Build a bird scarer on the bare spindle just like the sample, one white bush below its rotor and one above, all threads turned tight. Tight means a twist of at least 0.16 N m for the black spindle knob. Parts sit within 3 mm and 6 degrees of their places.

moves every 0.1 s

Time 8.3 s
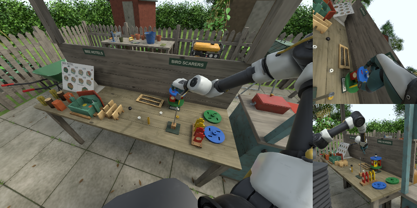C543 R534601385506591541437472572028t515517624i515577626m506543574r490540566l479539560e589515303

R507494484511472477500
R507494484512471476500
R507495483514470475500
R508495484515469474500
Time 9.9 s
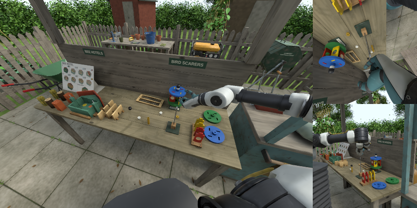C543 R542597372461507592466592479028t515517624i515577626m506543574r490540566l479539560e618544281

R499504498524475467500e507532491
R498504499523476468500e504531494
R498505501522478467500e502526494
R498505502522479467500e501530495
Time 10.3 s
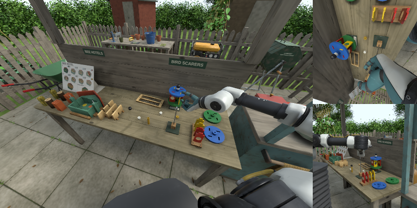C543 R541598371436503576510599505028t515517624i515577626m506543574r490540566l479539560e620555278

R498506503521480467500e500531495
R498505504520482469500
R498506504518484469500
R499506505517485469500
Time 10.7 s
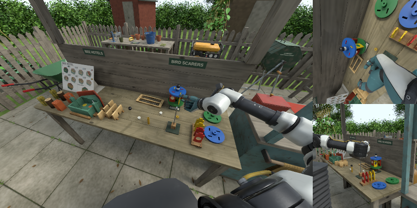C543 R541602372422514561544582536028t515517624i515577626m506543574r490540566l479539560e619567277

R500505506516486470500
R501504507515488472500
R501504508514489473500
R501503508513491474500
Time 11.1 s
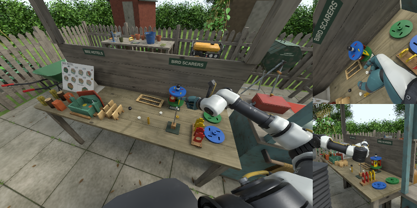C543 R541605375421532553561553559028t515517624i515577626m506543574r490540566l479539560e617576277

R501503508511492475500
R502501508510494477500
R502501507508495479500
R502500507507496481500
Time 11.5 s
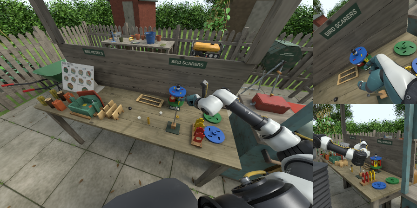C543 R543606378429548552567526569028t515517624i515577626m506543574r490540566l479539560e614583278

R501500506506496482500
R501499506506497484500
R502499505505497486500
R502499504504498488500
